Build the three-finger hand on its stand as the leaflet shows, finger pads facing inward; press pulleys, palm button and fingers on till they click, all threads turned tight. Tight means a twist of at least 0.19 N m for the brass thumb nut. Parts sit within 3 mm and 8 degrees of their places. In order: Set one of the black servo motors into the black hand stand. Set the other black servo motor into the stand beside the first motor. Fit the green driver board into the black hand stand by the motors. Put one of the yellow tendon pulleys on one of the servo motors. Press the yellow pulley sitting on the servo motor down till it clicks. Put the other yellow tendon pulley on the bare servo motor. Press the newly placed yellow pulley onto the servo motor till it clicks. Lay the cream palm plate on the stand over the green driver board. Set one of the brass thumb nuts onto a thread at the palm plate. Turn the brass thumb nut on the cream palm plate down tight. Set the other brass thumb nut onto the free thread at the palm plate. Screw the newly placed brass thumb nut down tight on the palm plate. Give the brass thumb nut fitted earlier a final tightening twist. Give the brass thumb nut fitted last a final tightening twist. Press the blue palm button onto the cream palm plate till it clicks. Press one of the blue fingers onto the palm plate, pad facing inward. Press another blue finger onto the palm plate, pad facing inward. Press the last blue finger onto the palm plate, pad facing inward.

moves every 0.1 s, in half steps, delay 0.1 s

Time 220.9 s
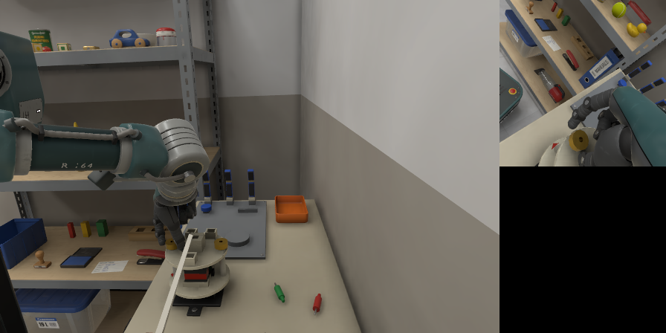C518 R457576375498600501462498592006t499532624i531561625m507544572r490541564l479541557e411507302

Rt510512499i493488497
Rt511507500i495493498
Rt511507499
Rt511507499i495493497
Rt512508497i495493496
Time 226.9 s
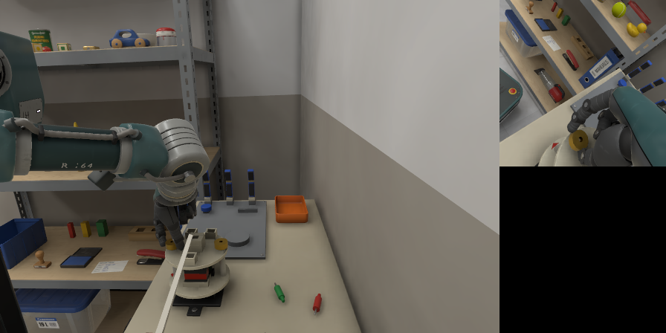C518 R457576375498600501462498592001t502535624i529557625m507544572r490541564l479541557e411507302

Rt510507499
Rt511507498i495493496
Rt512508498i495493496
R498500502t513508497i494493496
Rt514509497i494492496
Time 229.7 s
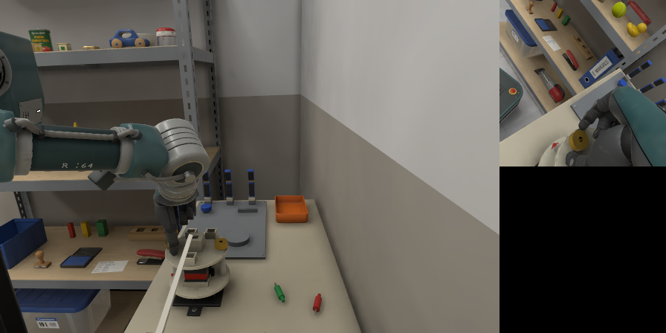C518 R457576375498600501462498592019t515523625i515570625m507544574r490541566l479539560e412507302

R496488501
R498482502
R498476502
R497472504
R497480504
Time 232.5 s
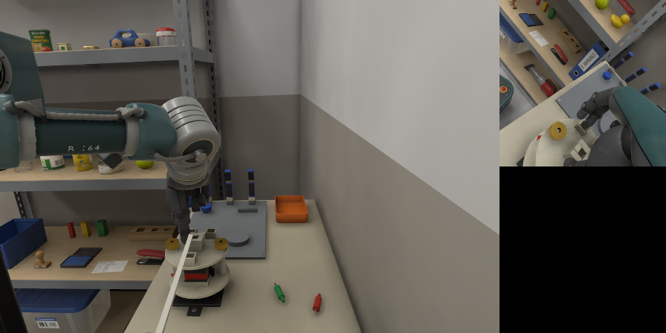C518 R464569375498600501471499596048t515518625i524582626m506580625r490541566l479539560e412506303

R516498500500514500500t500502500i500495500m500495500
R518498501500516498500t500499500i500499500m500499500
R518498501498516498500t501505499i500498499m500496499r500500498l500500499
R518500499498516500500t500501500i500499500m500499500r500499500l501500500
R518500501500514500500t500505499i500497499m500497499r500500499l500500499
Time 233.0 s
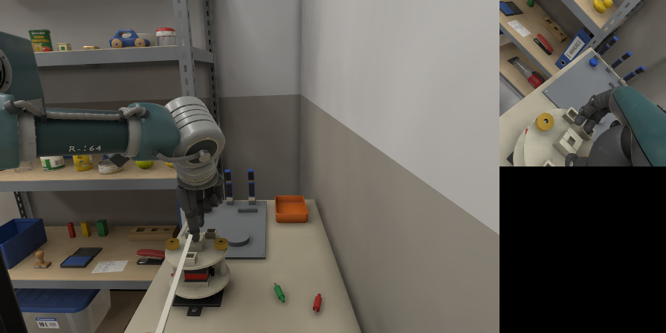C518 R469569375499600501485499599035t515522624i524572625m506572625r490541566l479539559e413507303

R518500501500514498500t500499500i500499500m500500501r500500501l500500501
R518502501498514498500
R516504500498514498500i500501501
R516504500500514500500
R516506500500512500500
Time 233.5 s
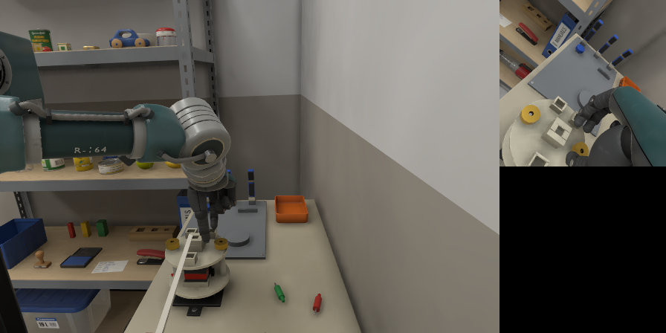C518 R475570374500600500499500600032t515523624i524571625m506571626r490540566l479539560e414507303

R516508500500510498500
R512512502498508498500m500500499
R508516501498506500500
R504518501500504500500
R502518500
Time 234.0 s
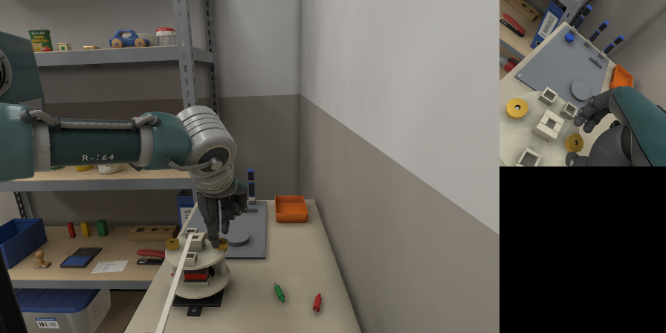C518 R479573374500600500507500600033t515523624i524571626m506571625r490540566l479539560e415509304

hold
hold
hold
R497502504t500504500i500494499m500496500
R497504504
R497504504t500504500i500495500m500496500
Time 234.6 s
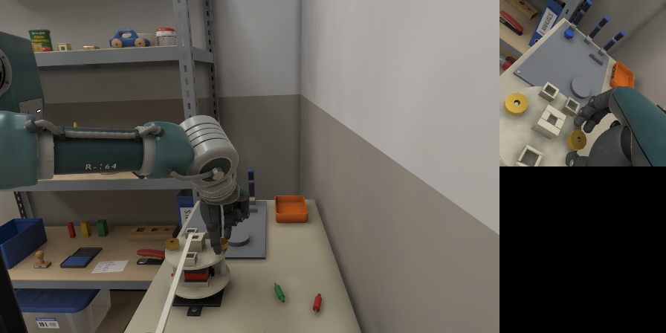C518 R480575374500600500508500600033t515523624i524571626m506571625r490540566l479539560e415510305

Rt500503500i500496500m500496500
Rt500503500i500496500m500496500
Rt500503500i500495500m500496500
Rt500499500i500501500m500496500
Rt500501500i500499500m501500500
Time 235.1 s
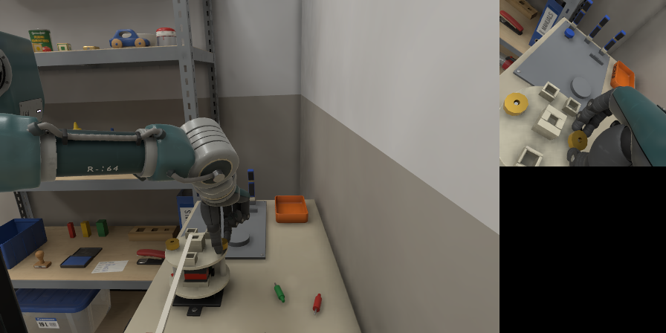C518 R480576375500600500508500600021t515527624i524563625m506563625r490540566l479539560e415511305

Rt501510498i499495499m500497499r500500498l500500498
Rt501517495i498492497m500494497r500500497
Rt501514496i499493498l501500497
Rt501514495i499492497m499493497r500500497
Rt502514496r500500497l501501497
R498498502500502500500r500500497
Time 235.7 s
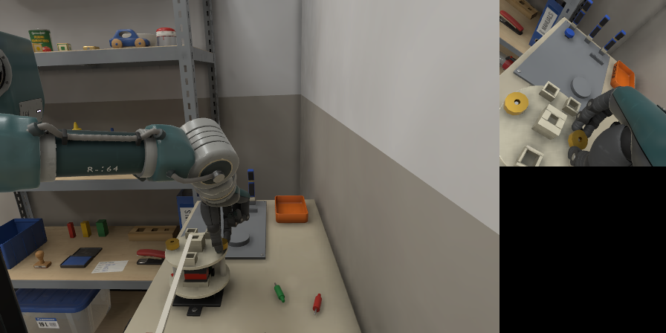C518 R480576374500600500508500600017t515530624i524562625m506563625r490540563l479539557e415511305

R498498502500514500500i498493498r500500497l500500498
R498498502500526498500r500500497l500500498
R498498502500532498500
R498498502500534500500t503517495i498491497m500493497r499501498l500501498
R498498500500536500500t505519494i498490497m500492497l500501498
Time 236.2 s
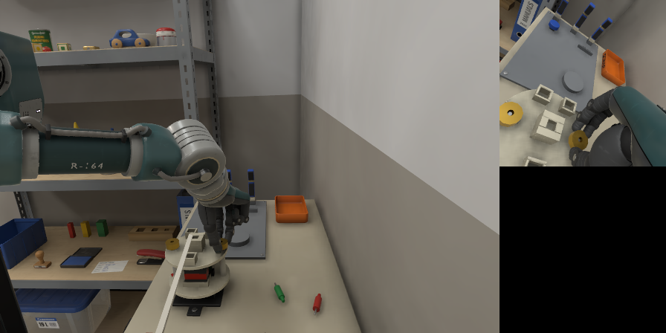C518 R480576374500600500527500596017t513530624i524562625m506562625r491540558l479540553e413508303

R500498500500534500500t506521493i498489496m500491496r500501498
R500498500500534500500r500501499l500501499
R498498500498536498500
R498498500498536498500t509520493i498490497r500502499
R498498500500534500500
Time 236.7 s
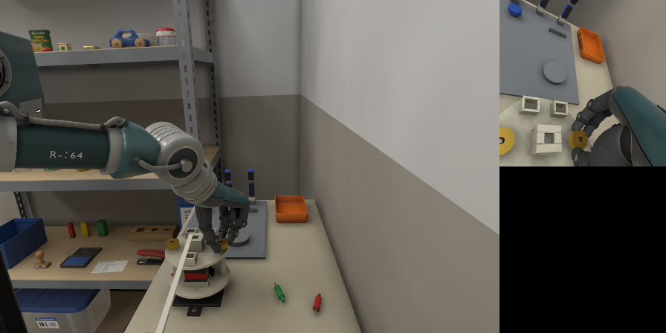C518 R480576374500600500556500583016t510531623i524561625m506563625r490542557l478542551e410505301

R498498500500534500500
R498498500500536500500t511520493m499489495
R498498500500536500500
R498498502500536500500t512520493i497489496m500490496
R498498502500536500500
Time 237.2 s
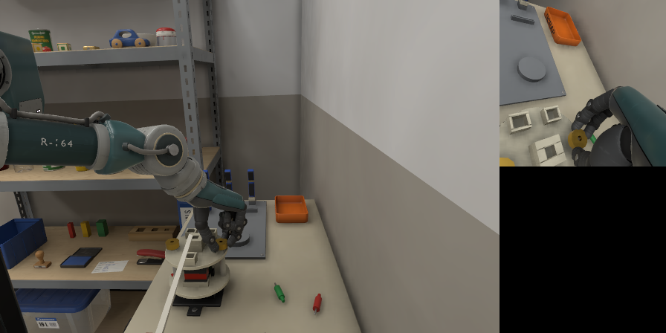C518 R480576374500600500576500564015t510532623i525562625m505562624r490543556l478542551e408504300

R500498500500532500500
R500498500500520500500
hold
R500498498498504498500
hold
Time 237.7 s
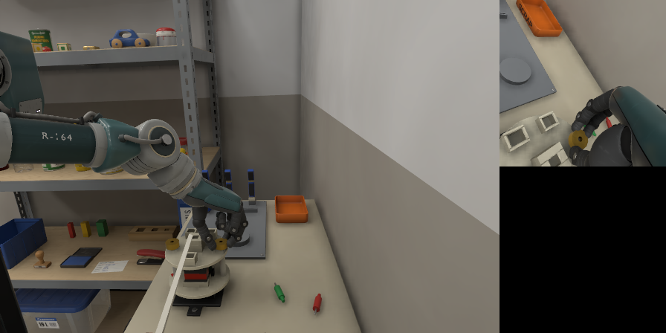C518 R480576374500600500588500547015t514531623i524561625m506562625r490543556l478542551e408504300

hold
R498498502500500500500
Rt510520493i497489496
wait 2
R498498502500500500500
hold
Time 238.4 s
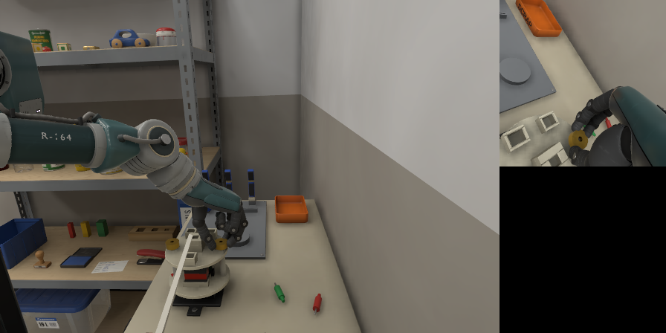C518 R480576374500600500588500547016t514531623i524561625m506562625r490543556l478542551e408504300

hold
hold
R498498502500500500500t509519494
R498498500500494500500t504509497i499495498m500495498
R500498498500484500500t499500500i500501500m500500501
R500498498498478500500t500499500m500501500
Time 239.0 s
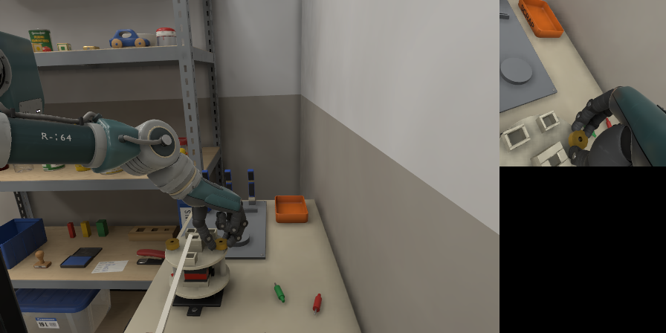C518 R480576374500600500587500550016t515531624i524561625m506562625r490543556l478542551e408504300

R500498500498476500500t500499500i500502500m500502500
R498498502500480500500t500499500i500502500m500503500
R498498502500486500500t500497500i500503500m500504500
Rt500494500i499507500m500506500r500499502l500500502
Ri499505500r500498506l500499503
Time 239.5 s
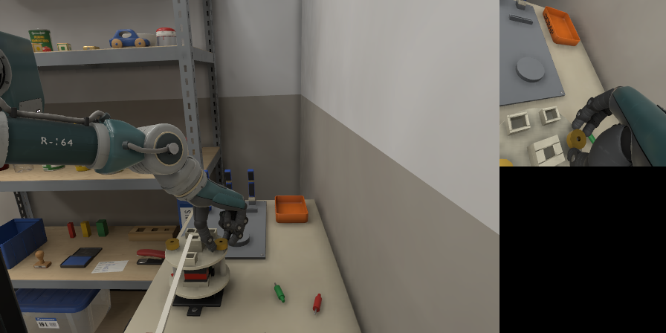C518 R480576374500600500576500565023t515528624i525565625m506566625r490543556l478542551e408504300

Rr500499504l500499503
Rr500497504l501498505
Rr500498504
Rl500499504
R496496501500496500500l500500502
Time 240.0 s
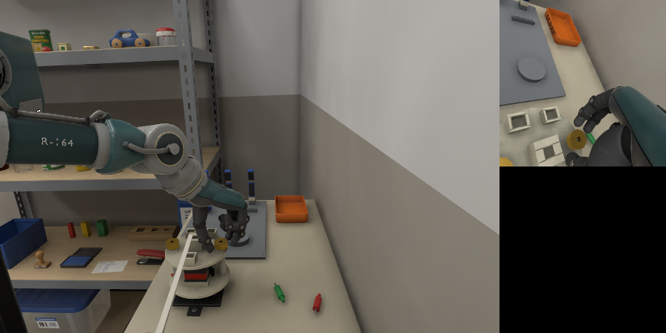C518 R480576374500600500576500565033t515523624i524570625m506571625r490539563l479540557e408504300

R492478501500478500500r500500502
R486460502500460500500r500501501
R477460503500446500500r500501501
R469470504500438500500
R467480505500436500500
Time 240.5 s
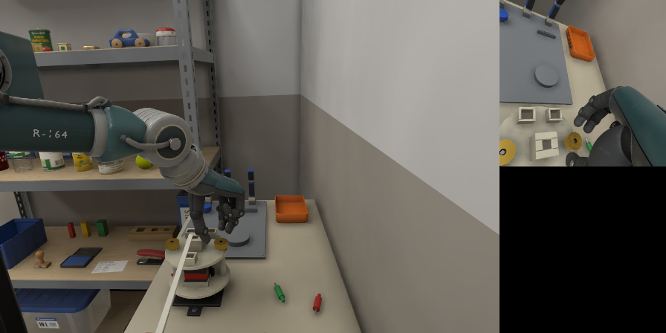C518 R477570374500600500557500582033t515522624i524570625m506571625r490540565l479540559e407501299

R465488505500436500500
R465494505500434500500
R465498503498434500500
R465500505498436500500
R465500505500436502500
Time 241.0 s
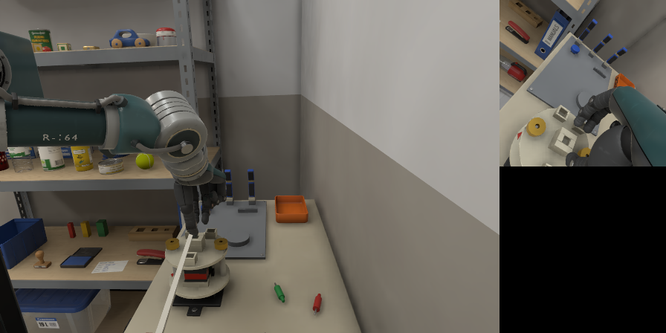C518 R469567375501600500500500600033t515522624i524570625m506571625r490540566l479540559e409504301

R463504505500436502500
R463510505498436502500
R463518503498436500500
R465524503498438500500e526524520
R473532502498456500500e518518515
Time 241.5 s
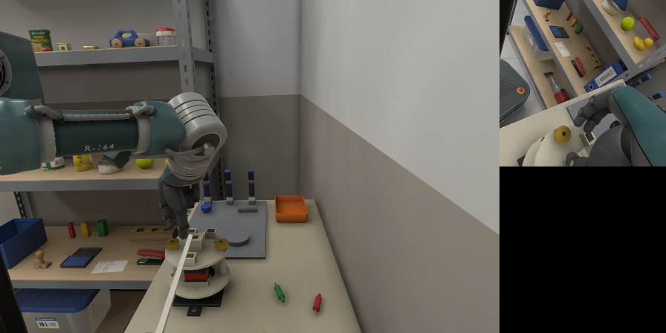C518 R460569375500600500444500583033t515522624i524570625m506571625r490540566l479540559e415510305

R486534502500476500500e512516512
R492522501500490502500e507510507
hold
hold
hold
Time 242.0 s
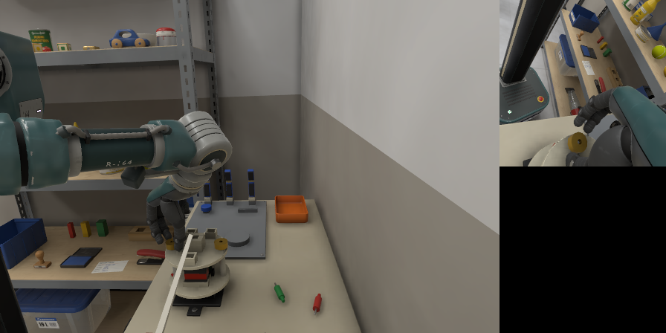C518 R456575375500600500427500568033t515522624i524570625m506571625r490540566l479540559e419514308

R500502502t500504500i500495500m500495500
R500506500500498498500
R500504500i500495500m500495500
Rt500503500i500495500m500495500
Ri500495500m500495500
Rt500503501i500495500m501500500
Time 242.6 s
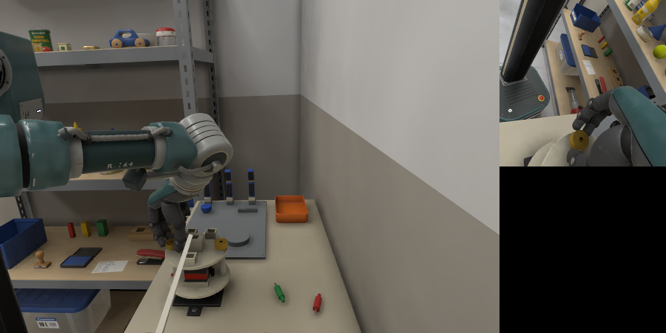C518 R457576375500600500426500567023t515527624i524564625m506565625r490540566l479540559e419514308

Rt500503501i500495500
Rt499500500i499499500m500498499
Rt501508498i499495498m499493498r500500499
Rt501515495i498492497m499491497r500500497l500500497
Rt502516495i498491497m500491497l501500497
Rt502517494i498490496m500490496r500500497
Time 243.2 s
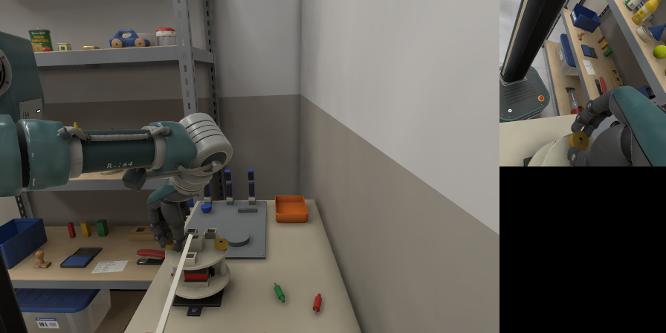C518 R457576375500600500426500567017t515530624i524560625m506563625r490540564l479540558e419514308

Rr500500497l501501498
R498498502498504500500l500500498
R498498502500516500500t502519494m499489496r499500497l500500498
R498498502500528500500t502520493i498489496l500500498
R500498502500536500500r500501497l500501498
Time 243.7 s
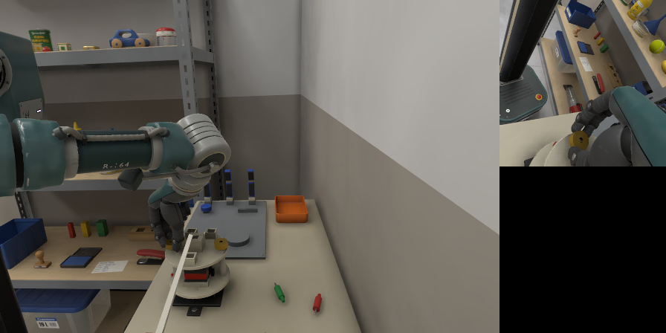C518 R457576375500600500431500573016t514530624i524560625m506563625r490540560l479540554e418513307

R500498502500536500500m500489495l500501498
R500498502500536498500
R500498502500536498500t506519494m500488495r500501499l500501499
R502498502500538498500
R502498502500538498500
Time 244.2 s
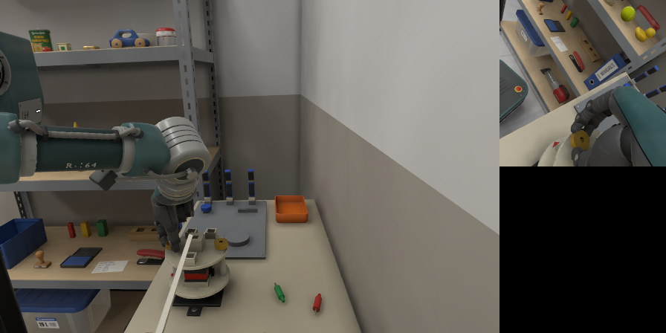C518 R456576375500600500459500591015t511531623i525559625m506563625r490541557l478541552e412509303

R502498500500538498500t509519494r499501499l500500499
R504498501500538500500
R504498501500538498500
R504498501500538498500t511519494r500501500
R504498501500538498500
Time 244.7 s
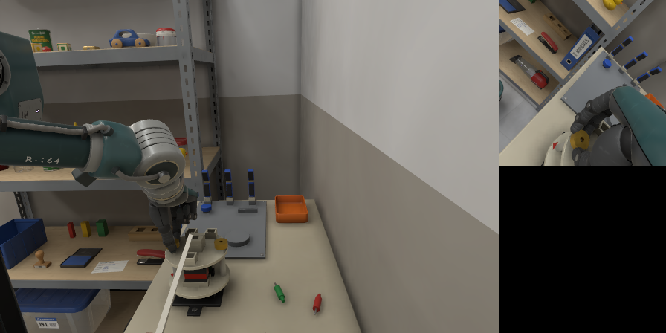C518 R456576375500600500491500600015t509531623i525558625m506564626r490542556l478542551e406502299

R506498501500536498500t513519493
R506496501500524498500t515520493m499486494
hold
Rt504518494i497491497m499483493
hold
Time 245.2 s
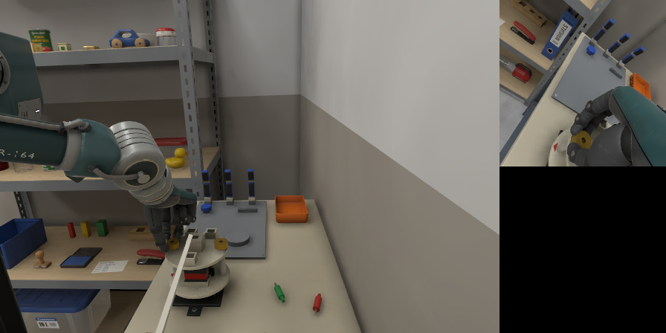C518 R456576375499600500510500599012t518533623i524556624m506565626r490543556l478542551e403498298

R502500502500500500500
hold
hold
Rt503519493i498493497
R500500502500500500500
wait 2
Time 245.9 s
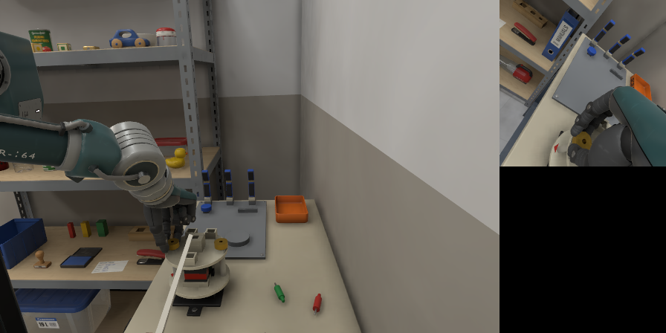C518 R455576376499600501510500600012t517533623i524555624m506564626r490543556l478542551e403498298

hold
R498500502t502519494i498494498
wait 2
R500500502
hold
R502500500500498498500t501511497i499497499m500490497
R508498499498490498500t500501500i500499500m500499500
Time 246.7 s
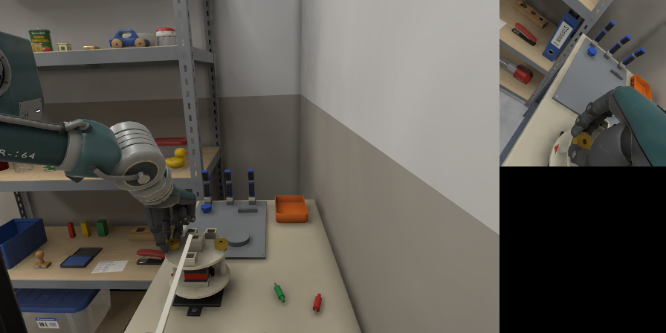C518 R455576376499600501510500600012t516532624i523555625m505564626r490543556l478542551e403498298

R512498498498482498500t500499500i500501500m500501500
R512498500498476498500t500498500i500501500m500501500
R510500499500478498500i499501499m500501499
R508500501500482500500t499497500i499501499m500502499
R506498503500488500500t499492500i499510499m500507499r500499502l500499501
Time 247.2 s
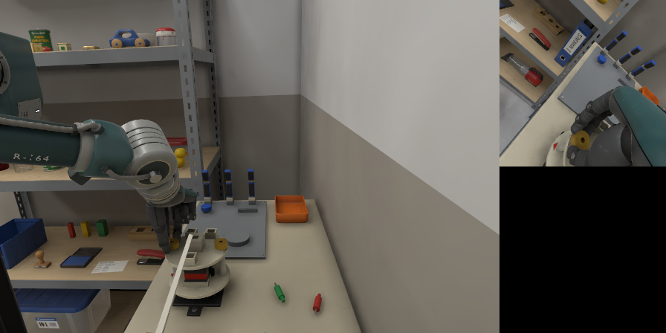C518 R456576375500600500494500600018t517530624i524559625m505566626r490543556l478542551e405501299

Rt499494500i499512499m501507499r500500504l501498505
Ri499511500m501503500r500499504l501499504
R498500502t500499500i500504500m501499500r500497504l500500504
Ri500499500m500498500r500498504l500499504
Ri501498501r500499505l501499504
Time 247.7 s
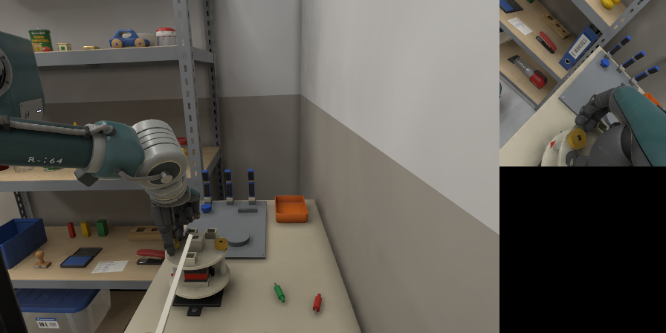C518 R457576375500600500488500599034t515524624i523573625m506572625r490541561l478540555e406502299

hold
R498496502
R498488502l500500501
R498478502
R496468501
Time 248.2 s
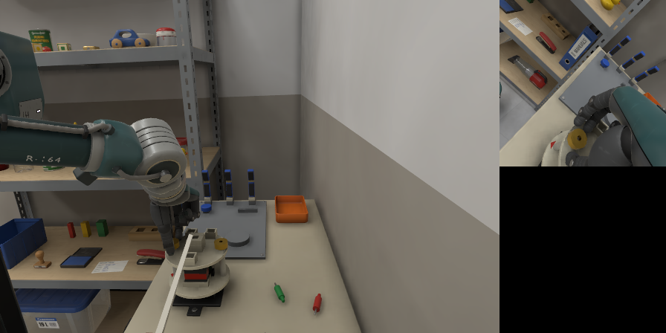C518 R457575375500600500488500599033t515523624i524571626m506571625r490540566l479539559e406502299

R495470503
R497484504
hold
hold
hold
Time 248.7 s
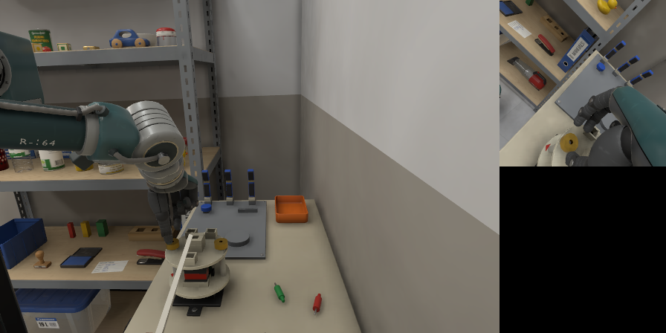C518 R457570375500600500488500599033t515523624i524571626m506571625r490540566l479539560e405500299

Rt500499501i500501500m500499500
Rt499492502i498509502m499491495
Rt499481502i496521502m499481481
Rt500473500i496525500m500475462
Rt501473497i495524496m501483458
Ri495514496
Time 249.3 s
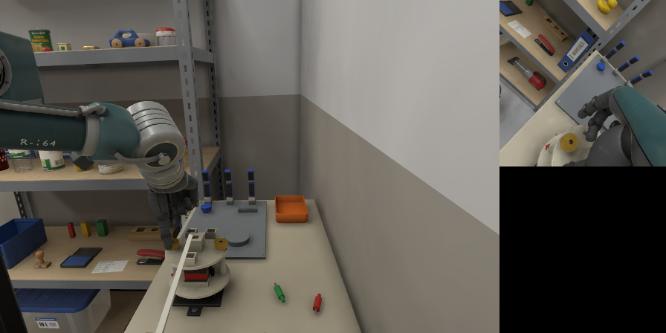C518 R457570375500600500488500599047t514510626i521587628m505555611r490540566l479539560e405500299

Rm501498491
Ri498502499m500500497
hold
R498494516498502500500t499504501i499496501m500501498
R498486544500506500500t499510501i499491501
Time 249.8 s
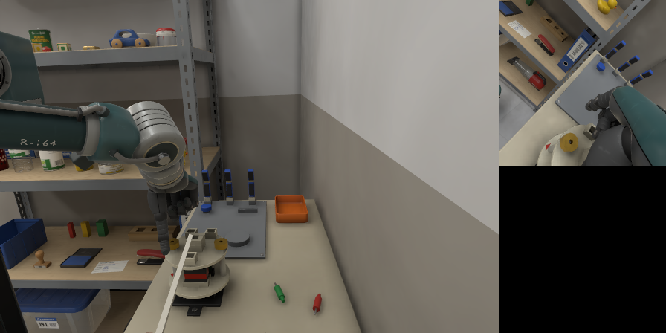C518 R457570375500600500488500599071t515488623i516605624m506543576r490540566l479539560e405500299

R500484573500510502500t500512501i500488501
R501488591499512506500t500513500
R503494597499516506500t500512500i500496498
R503496597501520506500t500513500i500494499
R501498597501522508500t500513500i500490500
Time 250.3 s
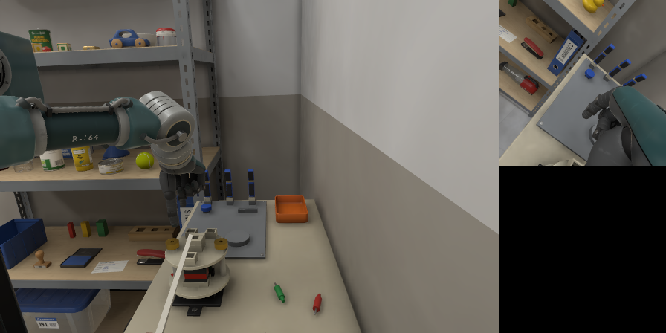C518 R457568391497600500496500600049t515503624i515590626m506544575r490540566l479539560e415511305

R501498597501522508500i500488500e552542548
R503498597503524506500t500503500i500495500e551536554
R503498597503524508500t500502500i500495500
R501500595503524508500t500499500
R501500595503526508500t501507499i501490499m500500498r500500499l500500499
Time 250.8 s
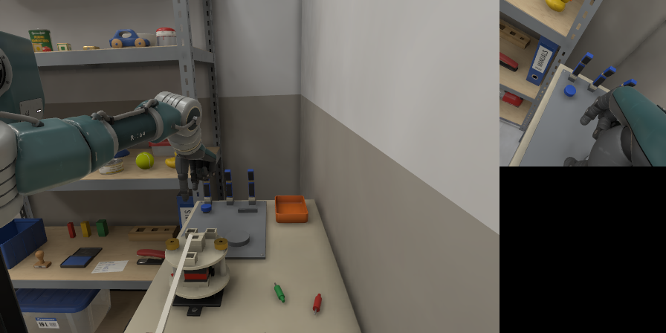C518 R458567417489599502517500599029t515517624i515578626m506544575r490540566l479539560e429523319

R501500595503526508500t500501500i500498500m500500499r500500501l501500500
R501506595503524506500i500502500
R501518591503522506500i499504500m500500501r500500501
R500534587505520507500
R500552573503520505500
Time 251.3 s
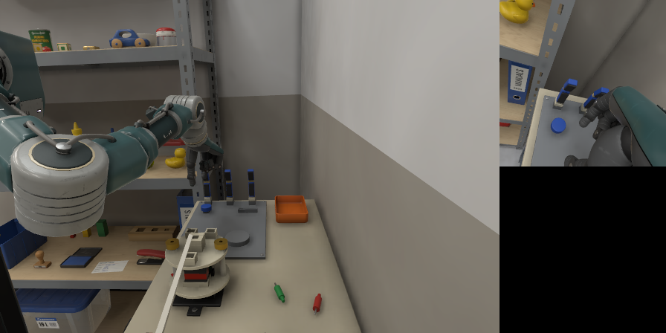C518 R459569445481598507540501592026t515519624i515575625m506544574r490540567l479539560e439533339

R500570555503518505500
R499582534504514503500
R498580514504510501500
R497560504502506500500
R498530500
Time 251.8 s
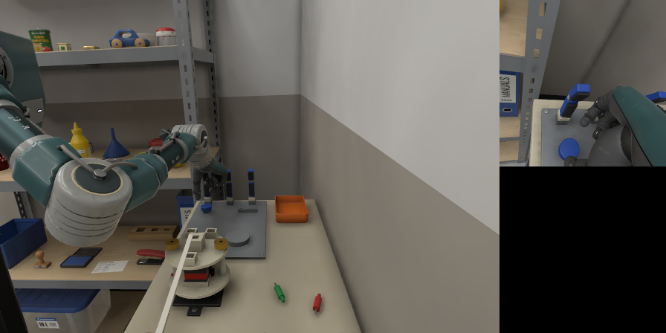C518 R459587458478597513553500585026t515518624i515575625m506544574r490540567l479539560e437544350

R498508502
hold
hold
R498512502e502498498
R500524502
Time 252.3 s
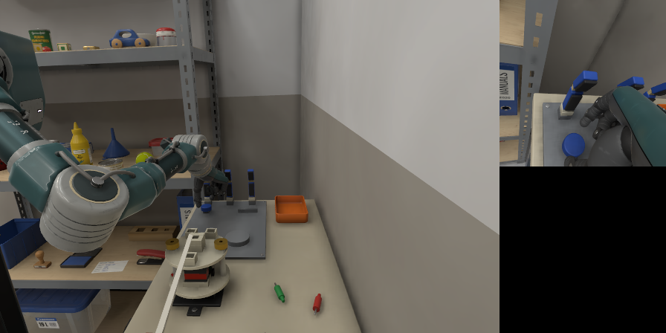C518 R459591458478597514554500584026t515518624i515575625m506544574r490540567l479539560e436546350

R500524500
R498520502
R496512501
hold
hold
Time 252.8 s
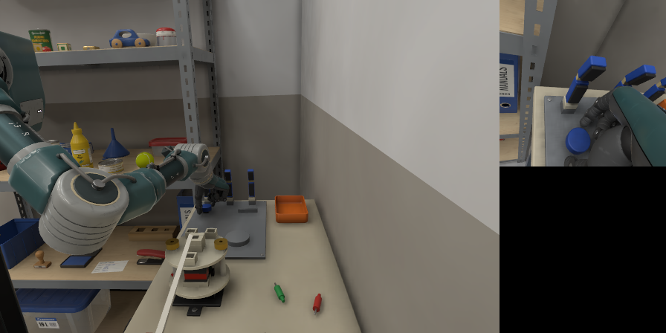C518 R459597458478597514554500584026t515518624i515575625m506544574r490540567l479539560e435547350

hold
Rt500506500i500495500
hold
Rt500505500i500495500
Rt500504500i500495500
Rt500504500
Rt500504500i500495500
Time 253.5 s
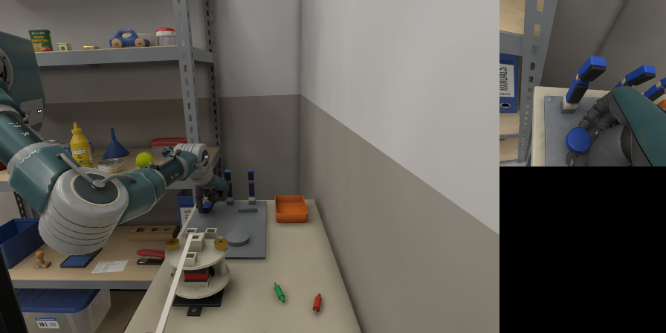C518 R459596458478597514554500584018t515524624i515570625m506544574r490540567l479539560e435547350

Rt500503499r500500499
Rt501510497i502489497m500500498r500500497l500500498
Rt502517495i503483495m500500497l500500497
Rt502518495i503483494m500500497r500500497
R498498502t501519495i502482495m500500497r500500497l501500497
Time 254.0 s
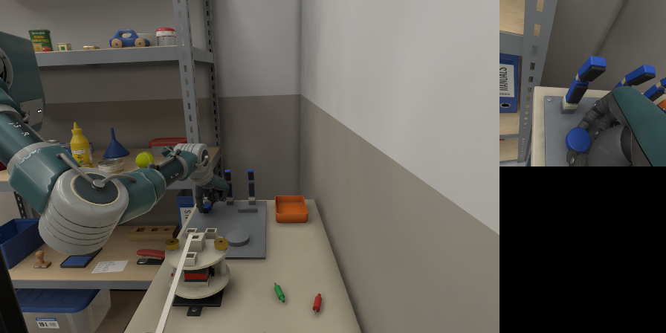C518 R459596458478597514554500584014t515526624i516567625m507544572r490540564l479539558e435547350

R498494502m500500497r500500497
R498488502i502483495m500500497r500500497l501501498
R498482500m500500497r500500497l500500498
R496464499
R496438499t502518495m500500497r500501497l500500498
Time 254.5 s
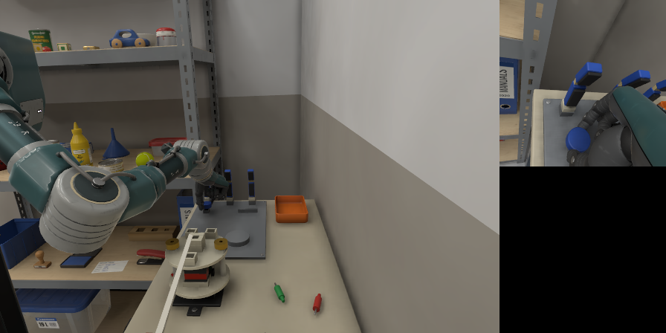C518 R459594458478597514554500584014t515527624i515567625m507544567r490540559l479539554e436546350

R500416488
R503404466500502500500m500500497l500501499
R502410440
R504428414m500501498r499501499l500501499
R508448396
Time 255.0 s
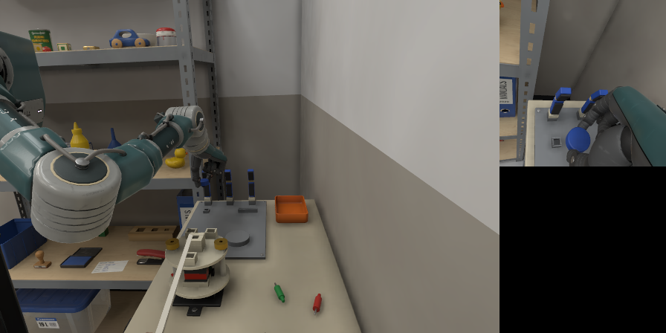C518 R460572448479597514555499584014t515527624i515567625m507544563r490541557l479540552e438538343

R510466388
R508480386r500502499l500501499
R508488384
R508494382
R508496382
